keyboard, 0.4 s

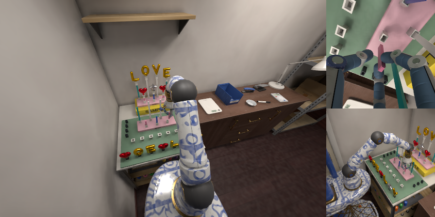R 51 656 595, 0 100 0, -24 0 97, 15, tips 0 -23 147, 11 2 142, -11 3 142. Base. Head -14 45. Camera 813, 0 71 71, 100 0 0

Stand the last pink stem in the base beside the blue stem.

> a11 f7 s3 x14
